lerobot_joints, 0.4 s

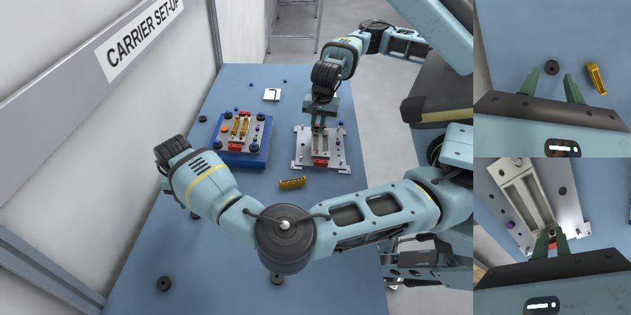R joints 118 19 -90 108 -91 90 165, 432 -26 47, 0 0 -100, 97 24 0, 16. L joints 114 55 -82 69 86 -93 -52, 590 458 50, 0 0 -100, -91 -40 0, 48. Torso joints 382. Base. Camera 195 707 670, 46 -53 -71, -81 -58 -9
{"right_j1.pos": 117.9, "right_j2.pos": 19.1, "right_j3.pos": -90.1, "right_j4.pos": 107.5, "right_j5.pos": -91.2, "right_j6.pos": 89.7, "right_j7.pos": 164.8, "right_grip.pos": 14, "left_j1.pos": 113.6, "left_j2.pos": 54.6, "left_j3.pos": -81.8, "left_j4.pos": 69.2, "left_j5.pos": 86.0, "left_j6.pos": -92.5, "left_j7.pos": -51.9, "left_grip.pos": 43, "t1.pos": 381.5, "forward.pos": 0.0, "left.pos": 0.0, "turn_left.pos": 0.0}

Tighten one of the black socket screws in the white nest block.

{"right_j1.pos": 117.5, "right_j2.pos": 19.3, "right_j3.pos": -90.1, "right_j4.pos": 107.5, "right_j5.pos": -91.5, "right_j6.pos": 89.7, "right_j7.pos": 137.8, "right_grip.pos": 14, "left_j1.pos": 113.6, "left_j2.pos": 54.6, "left_j3.pos": -81.9, "left_j4.pos": 69.2, "left_j5.pos": 86.0, "left_j6.pos": -92.5, "left_j7.pos": -51.9, "left_grip.pos": 43, "t1.pos": 381.6, "forward.pos": 0.0, "left.pos": 0.0, "turn_left.pos": 0.0}
